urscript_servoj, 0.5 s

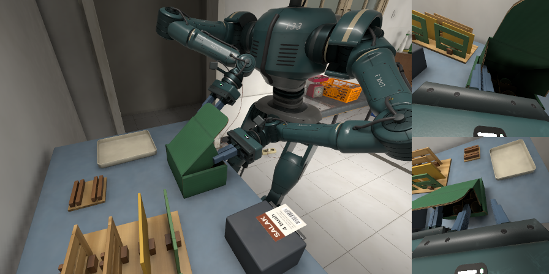R joints 101 11 -113 134 49 -101 139, 376 -51 161, 73 -13 -68, -22 -98 -5, 47. L joints 66 39 -117 123 -35 -82 115, 457 93 101, 96 -21 -17, -20 -98 8, 2. Torso joints 374. Base. Camera 768 414 444, -55 -65 -52, -76 65 0
servoj([1.7556, 0.1931, -1.9731, 2.3331, 0.8535, -1.7691, 2.4279]) # right
rq_move(147) # right
servoj([1.1517, 0.6816, -2.0457, 2.1517, -0.6034, -1.4271, 2.0099]) # left
rq_move(251) # left
set_torso([0.374])
set_base([0.000, 0.000, 0.0000])

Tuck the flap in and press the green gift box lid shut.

servoj([1.8816, 0.4388, -1.7608, 2.3011, 1.1662, -1.2998, 1.7153]) # right
rq_move(8) # right
servoj([1.1522, 0.6814, -2.0441, 2.1516, -0.5968, -1.4274, 2.0104]) # left
rq_move(255) # left
set_base([0.000, 0.000, 0.0001])
